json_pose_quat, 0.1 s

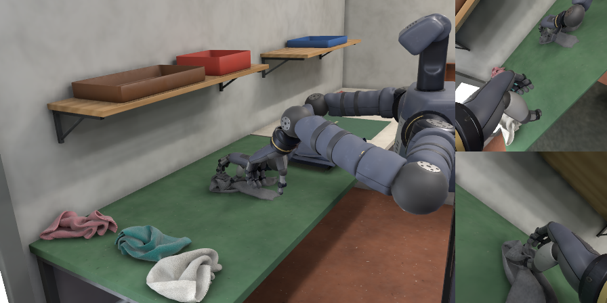R 701 -95 51, 62 -15 -77, 75 -18 64, 34, tips 15 22 124, 21 71 126, 4 71 126, -13 71 122, -28 72 109. L 460 289 193, 0 0 -100, -82 58 0, 52, tips 15 -13 124, 21 -80 125, 4 -80 125, -13 -81 122, -27 -83 109. Base. Camera 271 1321 647, 27 -91 -32, -96 -26 -5
{"right": {"position": [0.701, -0.095, 0.051], "rotation": [0.268, 0.738, 0.582, 0.211], "gripper": 0.034, "thumb": [0.015, 0.022, 0.124], "index": [0.021, 0.071, 0.126], "middle": [0.004, 0.071, 0.126], "ring": [-0.013, 0.071, 0.122], "little": [-0.028, 0.072, 0.109]}, "left": {"position": [0.460, 0.289, 0.193], "rotation": [0.000, -0.459, 0.888, -0.001], "gripper": 0.052, "thumb": [0.015, -0.013, 0.124], "index": [0.021, -0.080, 0.125], "middle": [0.004, -0.080, 0.125], "ring": [-0.013, -0.081, 0.122], "little": [-0.027, -0.083, 0.109]}, "base": [0.000, 0.000, 0.000]}

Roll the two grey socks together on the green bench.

{"right": {"position": [0.692, -0.092, 0.050], "rotation": [0.238, 0.748, 0.590, 0.187], "gripper": 0.032, "thumb": [0.015, 0.023, 0.124], "index": [0.021, 0.070, 0.126], "middle": [0.004, 0.070, 0.126]}, "left": {"position": [0.459, 0.289, 0.193], "rotation": [0.000, -0.460, 0.888, -0.002], "thumb": [0.015, -0.014, 0.124], "middle": [0.004, -0.079, 0.125]}}
